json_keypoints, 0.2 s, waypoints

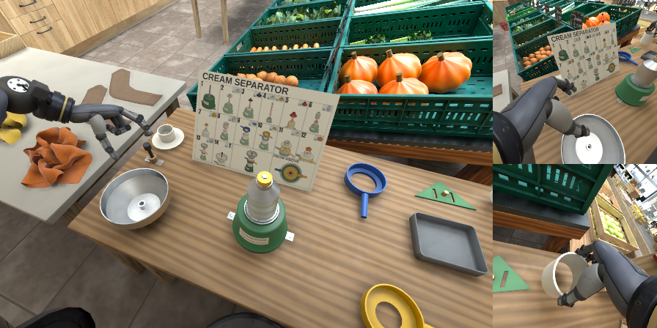R 575 -690 898, 0 0 -100, 81 -59 0, 93, tips 17 -12 122, 21 96 127, 4 95 125, -12 92 121, -28 93 108. L 491 361 991, -25 -53 -81, -90 44 -1, 84, tips 15 3 124, 24 -97 125, 6 -96 125, -10 -40 66, -21 -40 59. Base. Head 9 50. Camera 127 11 1406, 63 10 -77, 15 -99 0
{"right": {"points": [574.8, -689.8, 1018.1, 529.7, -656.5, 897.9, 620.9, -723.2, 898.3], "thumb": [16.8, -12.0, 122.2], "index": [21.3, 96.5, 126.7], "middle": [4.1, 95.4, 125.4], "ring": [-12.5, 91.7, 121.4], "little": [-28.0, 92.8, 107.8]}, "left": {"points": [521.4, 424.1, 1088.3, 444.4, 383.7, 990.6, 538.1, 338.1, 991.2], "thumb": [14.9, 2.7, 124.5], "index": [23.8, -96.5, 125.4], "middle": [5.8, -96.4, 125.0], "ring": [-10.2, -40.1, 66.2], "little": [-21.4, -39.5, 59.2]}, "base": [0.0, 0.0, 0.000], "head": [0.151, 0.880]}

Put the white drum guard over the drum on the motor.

{"right": {"points": [566.1, -651.7, 1055.9, 524.2, -626.6, 935.7, 608.9, -676.9, 936.1], "thumb": [12.8, -2.0, 123.1], "index": [20.9, 90.0, 127.8], "middle": [4.7, 78.2, 123.7], "ring": [-11.9, 88.3, 121.5], "little": [-27.8, 93.9, 107.7]}, "left": {"points": [521.3, 423.3, 1089.1, 444.1, 384.0, 990.8, 538.7, 338.3, 990.9], "thumb": [14.8, 3.1, 124.2], "index": [23.9, -96.5, 125.5], "middle": [5.9, -96.5, 125.1], "ring": [-10.3, -40.0, 66.2], "little": [-21.0, -39.6, 59.3]}, "base": [-0.1, 0.0, 0.001], "head": [0.153, 0.880]}
